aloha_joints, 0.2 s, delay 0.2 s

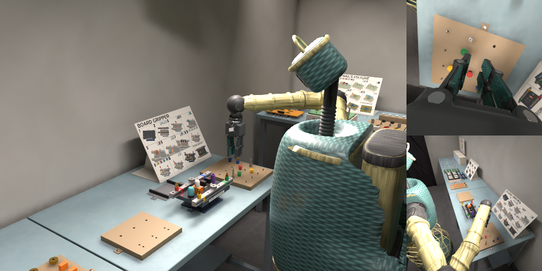R joints 124 74 63 125 -79 -90 -39, 568 -375 111, 0 1 -100, 100 -3 -1, 26. Torso joints 577. Base. Camera -264 1153 783, 52 -79 -32, -83 -55 0
[2.157, 1.293, 1.107, 2.177, -1.377, -1.565, -0.689, 0.23, 0.577, 0.000, 0.000, 0.000]

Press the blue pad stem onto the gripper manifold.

[2.152, 1.359, 1.054, 2.044, -1.441, -1.567, -0.874, 0.23, 0.577, 0.000, 0.000, 0.000]
